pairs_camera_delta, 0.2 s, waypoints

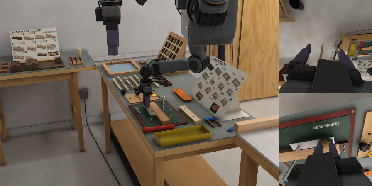R 42 65 2121, 3 93 36, -29 -34 89, 24. L -77 -139 1050, 2 93 36, -3 -36 93, 94. Base. Camera 883, -2 -93 -36

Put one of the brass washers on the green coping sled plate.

R: position x=+0 y=+0 z=+0 grip=+14 | base forward=+0 left=+0 turn_left=+0.0
